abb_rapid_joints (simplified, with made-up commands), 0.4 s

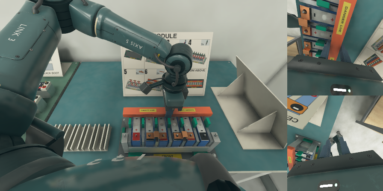R joints 122 73 -115 126 -79 90 -99, 350 -299 183, 0 0 -100, -50 -87 0, 29. L joints 107 25 -112 112 -80 71 17, 386 64 116, 0 -1 -100, 91 42 0, 30. Torso joints 404. Base. Head 24 47. Camera 102 32 491, 62 28 -73, 41 -91 0
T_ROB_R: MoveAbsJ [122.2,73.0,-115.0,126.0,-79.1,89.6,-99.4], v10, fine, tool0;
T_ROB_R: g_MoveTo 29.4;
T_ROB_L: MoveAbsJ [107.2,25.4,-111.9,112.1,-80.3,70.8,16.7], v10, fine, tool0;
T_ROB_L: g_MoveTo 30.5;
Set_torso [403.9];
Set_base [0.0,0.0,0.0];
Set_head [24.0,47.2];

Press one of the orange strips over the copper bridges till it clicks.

T_ROB_R: MoveAbsJ [122.1,72.8,-115.0,125.5,-79.0,89.5,-99.6], v10, fine, tool0;
T_ROB_L: MoveAbsJ [105.9,25.0,-113.1,112.0,-82.5,69.4,17.5], v20, fine, tool0;
T_ROB_L: g_MoveTo 0.1;
Set_base [0.0,-0.1,0.0];
